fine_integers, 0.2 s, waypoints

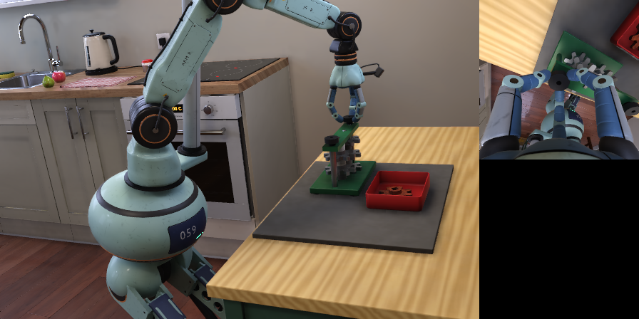R 325 399 169, 0 0 -100, 16 -99 0, 31, tips 0 -23 146, 20 11 146, -20 13 147. Base. Camera 1054 -973 587, -61 73 -31, 79 60 -12
32544,39856,16918,-31282,-2516,61,3058,0,-2332,14630,2002,1091,14593,-2017,1255,14666,0,0,0

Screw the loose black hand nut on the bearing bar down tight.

32545,39864,16903,-30953,5125,47,1573,0,-1749,14425,1241,787,14283,-1219,673,14331,1,1,0
